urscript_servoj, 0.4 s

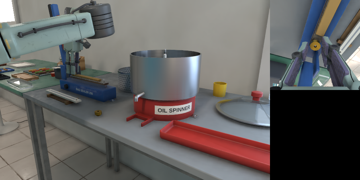R joints 20 101 -85 92 105 -90 -38, 700 267 863, -4 11 -99, -93 -36 0, 31. Torso joints 583. Base. Camera 146 -601 1048, 73 63 -29, 65 -76 -2
servoj([0.3572, 1.7612, -1.4829, 1.6056, 1.8361, -1.5621, -0.6702])
rq_move(189)
set_torso([0.583])
set_base([0.000, 0.000, 0.0000])

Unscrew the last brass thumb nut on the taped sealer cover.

servoj([0.3826, 1.8615, -1.5519, 1.6964, 1.8276, -1.4449, 0.3145])
set_base([0.000, 0.000, 0.0001])
